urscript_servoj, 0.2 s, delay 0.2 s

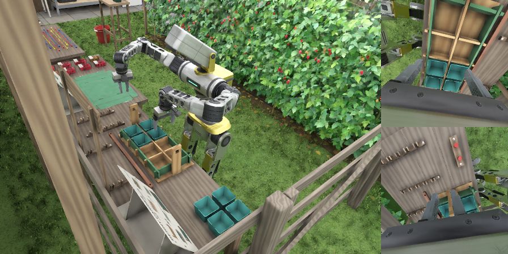R joints 132 76 -121 116 -77 95 -41, 360 -347 243, 0 0 -100, -98 21 0, 28. L joints 110 30 -101 119 105 -74 -6, 339 42 213, 0 -14 -99, 100 -4 1, 95. Torso joints 466. Base. Camera 993 1016 1105, -52 -60 -61, -78 63 4
servoj([2.3091, 1.3311, -2.1126, 2.0235, -1.3435, 1.6594, -0.7076]) # right
rq_move(191) # right
servoj([1.9188, 0.5278, -1.7545, 2.0851, 1.8394, -1.2830, -0.1043]) # left
rq_move(34) # left
set_torso([0.466])
set_base([0.000, 0.000, 0.0000])

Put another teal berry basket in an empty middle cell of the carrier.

servoj([2.3090, 1.3311, -2.1128, 2.0241, -1.3444, 1.6595, -0.7072]) # right
servoj([1.9674, 0.8352, -1.7697, 2.1205, 1.8808, -1.4183, -0.3697]) # left
